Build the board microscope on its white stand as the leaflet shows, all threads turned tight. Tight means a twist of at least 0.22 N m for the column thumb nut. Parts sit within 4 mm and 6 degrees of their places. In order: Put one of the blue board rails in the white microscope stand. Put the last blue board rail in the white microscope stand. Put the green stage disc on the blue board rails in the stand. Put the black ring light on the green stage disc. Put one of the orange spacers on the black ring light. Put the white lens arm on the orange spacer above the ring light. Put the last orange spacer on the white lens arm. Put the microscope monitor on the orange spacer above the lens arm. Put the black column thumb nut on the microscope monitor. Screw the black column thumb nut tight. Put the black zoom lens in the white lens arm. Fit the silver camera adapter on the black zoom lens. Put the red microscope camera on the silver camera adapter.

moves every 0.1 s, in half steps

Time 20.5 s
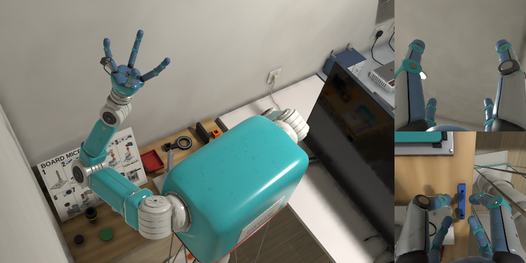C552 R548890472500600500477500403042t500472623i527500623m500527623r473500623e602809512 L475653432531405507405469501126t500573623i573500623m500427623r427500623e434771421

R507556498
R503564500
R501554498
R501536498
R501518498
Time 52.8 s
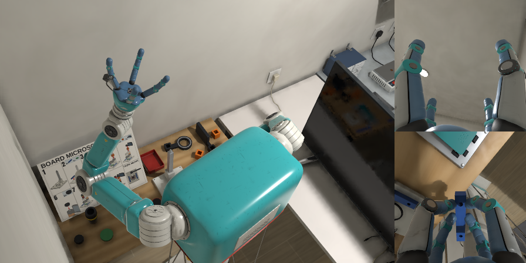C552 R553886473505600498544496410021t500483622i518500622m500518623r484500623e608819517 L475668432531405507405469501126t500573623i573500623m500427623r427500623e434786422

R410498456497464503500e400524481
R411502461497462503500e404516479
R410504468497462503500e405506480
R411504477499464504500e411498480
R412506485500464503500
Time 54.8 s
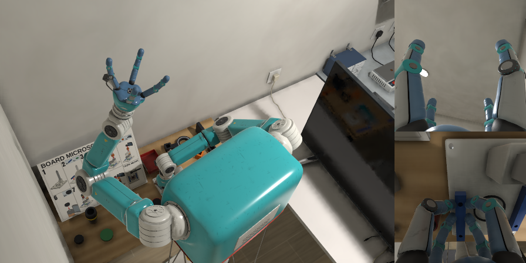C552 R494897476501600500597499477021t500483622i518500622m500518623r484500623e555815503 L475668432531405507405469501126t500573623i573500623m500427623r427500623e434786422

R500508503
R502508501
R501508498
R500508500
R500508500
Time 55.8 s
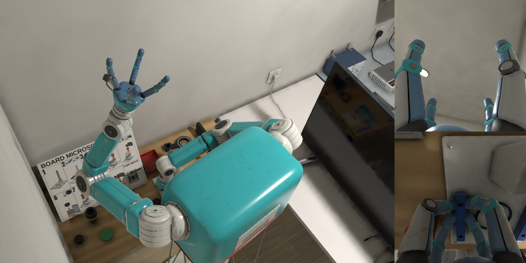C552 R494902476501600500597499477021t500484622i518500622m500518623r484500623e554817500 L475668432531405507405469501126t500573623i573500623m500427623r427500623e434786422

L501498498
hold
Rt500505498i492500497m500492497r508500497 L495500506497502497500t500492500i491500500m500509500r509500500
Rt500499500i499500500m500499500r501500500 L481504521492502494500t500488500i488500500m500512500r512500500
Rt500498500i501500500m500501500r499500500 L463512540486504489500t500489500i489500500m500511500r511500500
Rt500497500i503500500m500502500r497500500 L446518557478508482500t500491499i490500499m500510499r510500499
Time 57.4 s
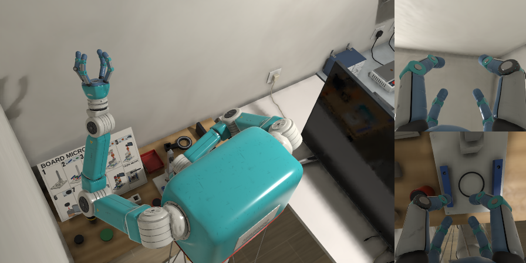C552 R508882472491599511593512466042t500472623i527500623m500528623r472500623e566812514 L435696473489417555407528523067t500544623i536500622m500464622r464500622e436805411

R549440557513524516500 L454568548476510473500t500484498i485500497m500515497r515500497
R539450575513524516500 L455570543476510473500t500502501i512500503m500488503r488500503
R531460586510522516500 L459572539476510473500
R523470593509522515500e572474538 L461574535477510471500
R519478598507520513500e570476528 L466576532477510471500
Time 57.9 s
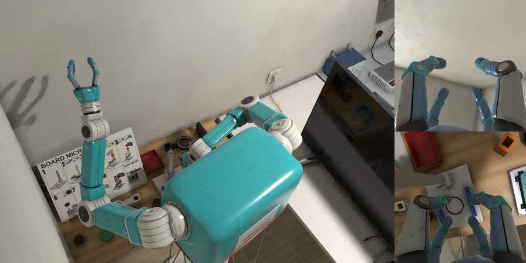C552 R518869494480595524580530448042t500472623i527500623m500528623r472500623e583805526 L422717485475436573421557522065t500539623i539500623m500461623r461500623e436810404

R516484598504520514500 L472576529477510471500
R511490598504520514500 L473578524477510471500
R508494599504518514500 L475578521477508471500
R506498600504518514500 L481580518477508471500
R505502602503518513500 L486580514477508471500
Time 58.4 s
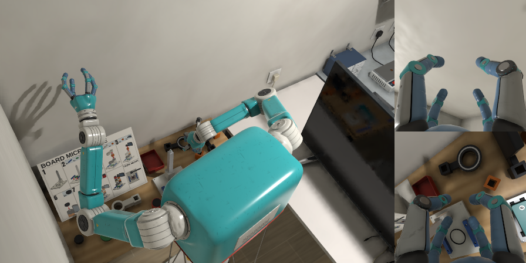C552 R520867521473591532565541436042t500472623i527500623m500528623r472500623e599798532 L415740492468462586442580514068t500540623i541500623m500459623r459500623e436814397

R502506599501518511500 L490578510477508471500
R501508598501518511500 L492578507476508473500
R499510594501516511500 L496576505476506473500
R498512591501514511500 L499576502475506470500
R497512577501512511500 L503576497475506470500
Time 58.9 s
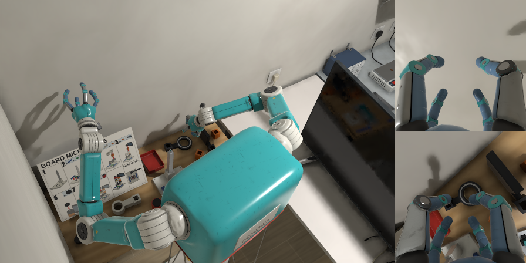C552 R520870546470588536551547428042t500472623i527500623m500528623r472500623e603796532 L413761494467488593464593499068t500540623i541500623m500459623r459500623e436817391

R499508553501510508500 L502578491476504473500
R499504530 L503578487476502473500
R501500511500502503500 L505578484474500471500
R502496501 L508578481474498471500
R501496498 L508578478474498471500
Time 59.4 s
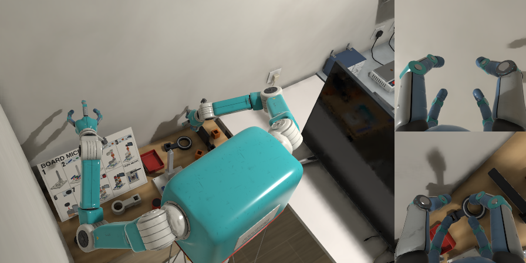C552 R520872557467586538544550425042t500472623i527500623m500528623r472500623e603796532 L414787491469522593493597475068t500540623i541500623m500459623r459500623e437820386

L507580475473496473500
L505580471474494474500
L506582467474492474500
L506582464474490474500
L505582463473488476500
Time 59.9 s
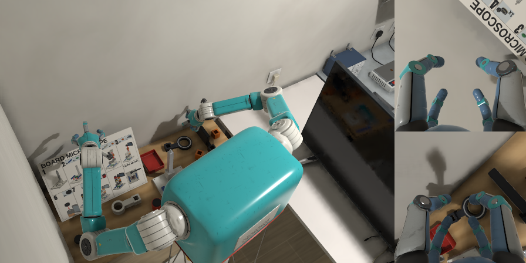C552 R519872557467586538544550425042t500472623i527500623m500528623r472500623e603796532 L415810483473550582519586453068t500540623i541500623m500459623r459500623e440824380

L504582460473488476500
L507582457473486476500e520520485
L506582454475484477500
L508582452475484477500
L507582449474484479500
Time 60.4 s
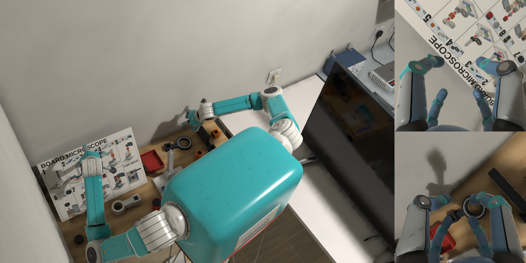C552 R519872557467586538544550425042t500472623i527500623m500528623r472500623e603796532 L417834470477574563544566439068t500540623i541500623m500459623r459500623e445829375

L510582446474482479500
L511582445474480479500
L514580442474480481500
L516578439474480481500
L519578435474480481500
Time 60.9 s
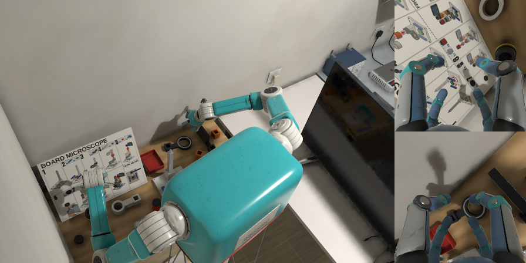C552 R519872557467586538544550425042t500472623i527500623m500528623r472500623e603796532 L420858454484590539566540436068t500540623i541500623m500459623r459500623e451834368

L520576434474480481500
L524574432473480483500
L525574430474480484500
L528570430474480484500
L531564430473480486500
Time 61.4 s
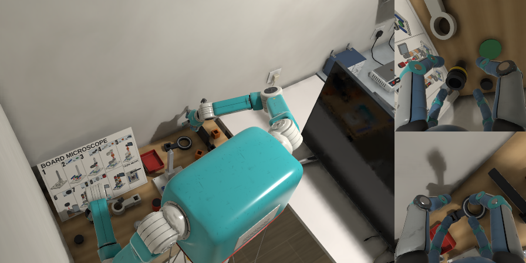C552 R519872557467586538544550425042t500472623i527500623m500528623r472500623e603796532 L427879435494599513582513444068t500540623i541500623m500459623r459500623e459837362

L528552440478484490500
L520536457483488492500
L513520474491494495500
L506508489497498497500
hold
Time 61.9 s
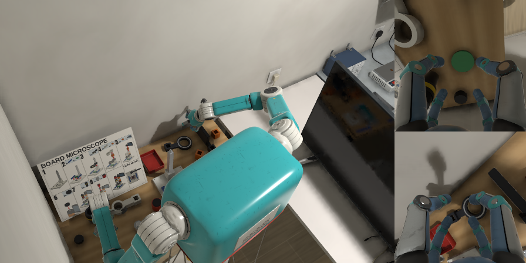C552 R519872557467586538544550425042t500472623i527500623m500528623r472500623e603796532 L432889424500600500588500452068t500540623i541500623m500459623r459500623e463839358

hold
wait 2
L500496500
L499496502
hold
hold
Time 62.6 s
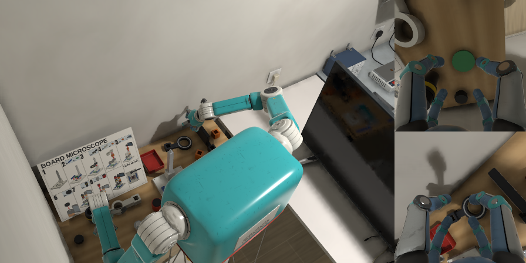C552 R519872557467586538544550425042t500472623i527500623m500528623r472500623e603796532 L432888425500600500588500452068t500540623i541500623m500459623r459500623e462839359

hold
L499518494
L499540492
L499560492
L501568493
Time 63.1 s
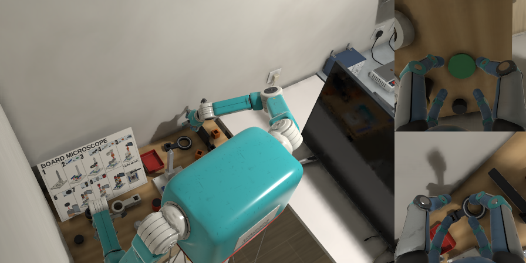C552 R519872557467586538544550425042t500472623i527500623m500528623r472500623e603796532 L431899423500600500588500452068t500540623i541500623m500459623r459500623e464839359

L501558496
L501540498
L500518500
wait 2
Lt500496500i495500500m500505500r505500500
Lt500495500
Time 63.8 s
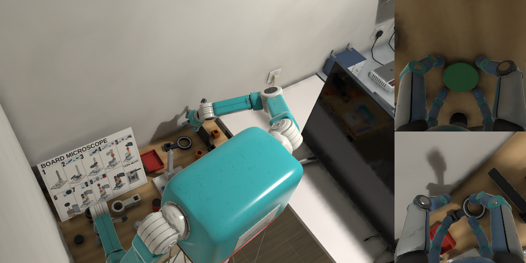C552 R519872557467586538544550425042t500472623i527500623m500528623r472500623e603796532 L431906423500600500588500452067t500540623i540500623m500460623r460500623e465840360

Lt500495500i495500500m500505500r505500500
Lt500495500i494500500m500506500r506500500
Lt500495500i494500500m500506500r506500500
Lt500495500i494500500m500506500r506500500
Lt500495500i494500500m500506500r506500500
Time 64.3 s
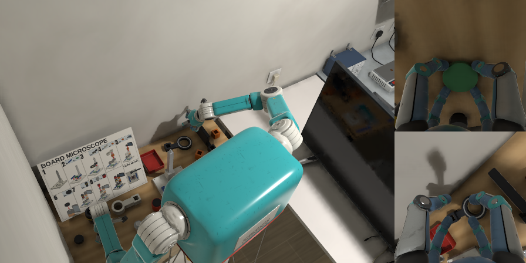C552 R519872557467586538544550425042t500472623i527500623m500528623r472500623e603796532 L431906423500600500588500452051t500532624i532500624m500467624r467500624e465840360

Lt500497499i495500499m500505499r505500499
Lt500492497i489500496m500512496r512500496
Lt500488495i482500493m500518493r518500493
Lm500518493r518500493
Lt500488496
Lm500517494r517500494
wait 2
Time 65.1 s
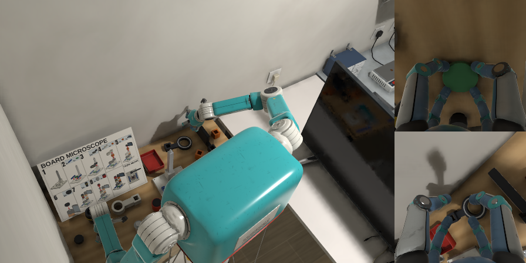C552 R519872557467586538544550425042t500472623i527500623m500528623r472500623e603796532 L431906423500600500588500452049t500531623i531500623m500469623r469500623e465840360

L503478500
L506458499500504500500
L517454501500516500500
L529456505500528500500
L535458508500534500500
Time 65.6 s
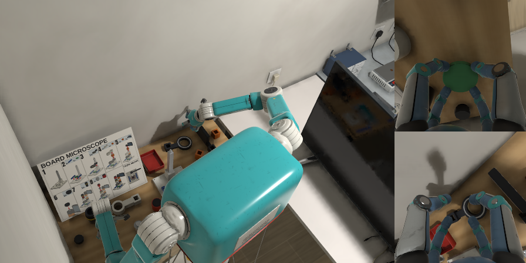C552 R519872557467586538544550425042t500472623i527500623m500528623r472500623e603796532 L434899423500600500583500445049t500531623i531500623m500469623r469500623e464839357

L535462508502536501500
L537464509503536500500
L537466509501536498500
L535466510500536500500
L537468512502536501500
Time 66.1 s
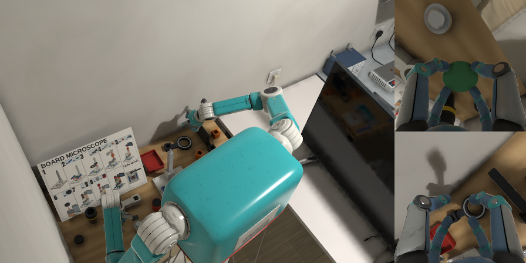C552 R519872557467586538544550425042t500472623i527500623m500528623r472500623e603796532 L443889426500600501560501420049t500531623i531500623m500469623r469500623e462838356

L536468513503536500500
L536470513503536500500
L536472513502536501500
L536474516500536500500
L535476518500536500500
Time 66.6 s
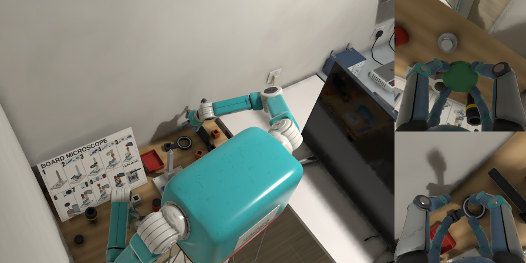C552 R519872557467586538544550425042t500472623i527500623m500528623r472500623e603796532 L453882430500600502529502404049t500531623i531500623m500469623r469500623e458837358

L535476518502536501500
L536478519503534500500
L536482519503536500500
L538484520502536501500
L536484522502536501500
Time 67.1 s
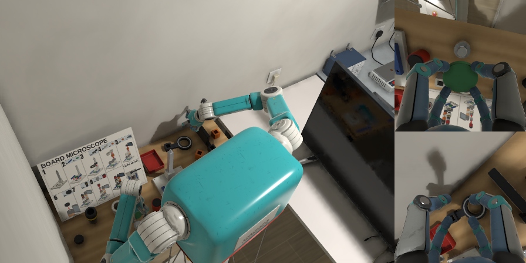C552 R519872557467586538544550425042t500472623i527500623m500528623r472500623e603796532 L463876436501600503492503400049t500531623i531500623m500469623r469500623e455836364

L535486523502536501500
L535490523502536501500
L537492525502536501500
L537494527502536501500
L537496527500536503500
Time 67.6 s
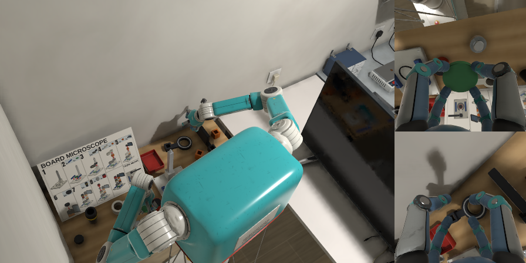C552 R519872557467586538544550425042t500472623i527500623m500528623r472500623e603796532 L473874443501600504459504409049t500531623i531500623m500469623r469500623e453834373

L539500529502536504500
L537502530502536501500
L538504533502536501500
L538508533500534503500
L539510534500536503500
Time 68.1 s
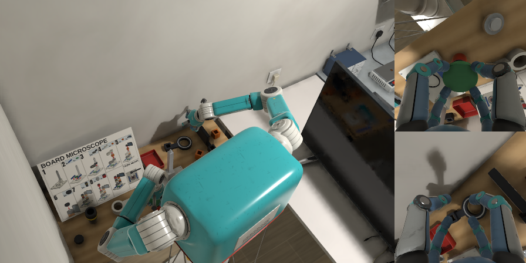C552 R519872557467586538544550425042t500472623i527500623m500528623r472500623e603796532 L483876452500600504431503428049t500531623i531500623m500469623r469500623e454833385

L540512537502536501500
L540516537500536500500
L541520538499536502500
L541522538499536502500
L541526541499536502500
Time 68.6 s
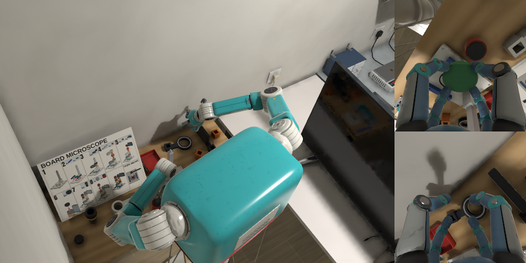C552 R519872557467586538544550425042t500472623i527500623m500528623r472500623e603796532 L494882463500600503410501456049t500531623i531500623m500469623r469500623e458830399

L542530544499536502500
L543532545499536502500
L541532541500532500500
L526518526500520500500
L509504508
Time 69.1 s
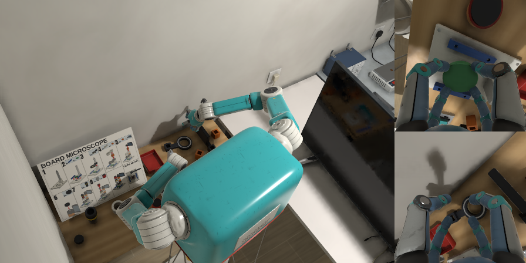C552 R519872557467586538544550425042t500472623i527500623m500528623r472500623e603796532 L503890474500600501402500482049t500531623i531500623m500469623r469500623e467827412

hold
hold
L517514517500514500500
L532532534499524502500
L527536530499520502500
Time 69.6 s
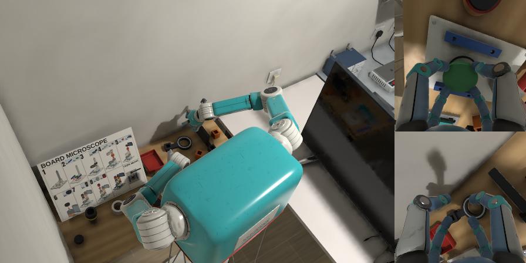C552 R519872557467586538544550425042t500472623i527500623m500528623r472500623e603796532 L507894478500600500400500493049t500531623i531500623m500469623r469500623e472825417

L513532513500510500500
L503518503
L501504498
hold
hold
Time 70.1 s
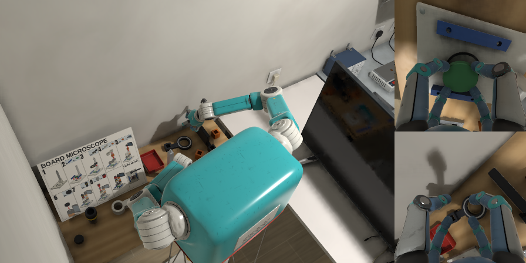C552 R519872557467586538544550425042t500472623i527500623m500528623r472500623e603796532 L508899480500600500400500497049t500531623i531500623m500469623r469500623e475825419

hold
L498502499499500502500
L496506499
L494506501499500502500
L494506501
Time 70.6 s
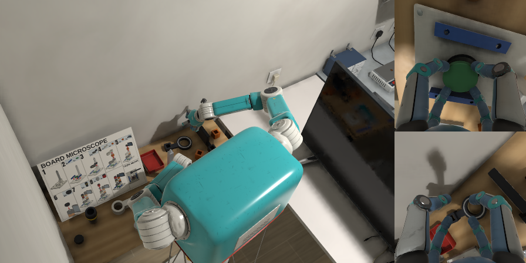C552 R519872557467586538544550425042t500472623i527500623m500528623r472500623e603796532 L507900480499600499400499497049t500531623i531500623m500469623r469500623e476825419

L497506500
L497508500499500502500
L498508499e502494507
L501508498
hold
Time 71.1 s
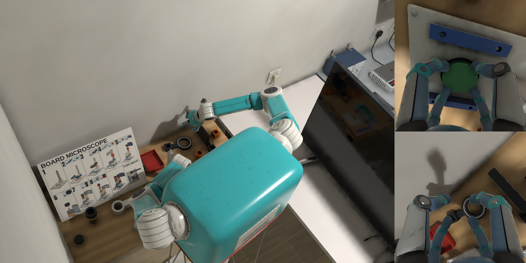C552 R519872557467586538544550425042t500472623i527500623m500528623r472500623e603796532 L506903480498600499400498497049t500531623i531500623m500469623r469500623e477824420

L500498500
hold
hold
L501498498
hold
Rt500498500i502500500m500502500r498500500 Lt500489497i484500495m500515495r515500495
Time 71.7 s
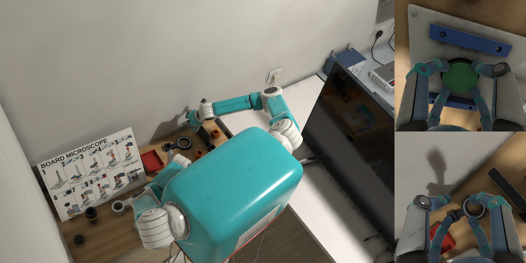C552 R519872557467586538544550425042t500472623i527500623m500528623r472500623e603796532 L506903480498600499400498497049t500531623i531500623m500469623r469500623e477824420

R501494498496502499500t500490500i510500500m500510500r490500500 Lt500495499i493500498m500507498r507500498
R501488496490506500500t500482499i519500500m500518500r482500500 Lt500501500i501500500m500499500r499500500
R502484494486514499500t500477499i524500500m500524500r476500500 Lt500502500i502500500m500498500r498500500
R500482490480520496500t500483500 Lt500503500i503500500m500497500r497500500
R496482489475524496500t500490500 Lt500504500i503500500m500497500r497500500
